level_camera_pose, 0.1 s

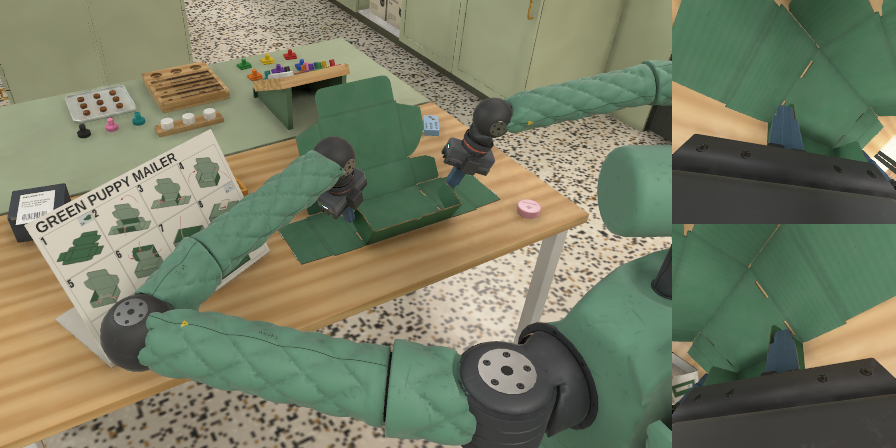R 278 845 1202, -34 94 6, 94 34 3, 0. L 33 846 1086, 17 94 31, 62 -34 71, 0. Base. Camera 910, 0 62 78, 100 0 0
R569711551466594506594534503000 L508712522517594531562466571000 B500500500

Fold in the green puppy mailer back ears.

R577712554466594505594534499000 L501712518518594530566466567000
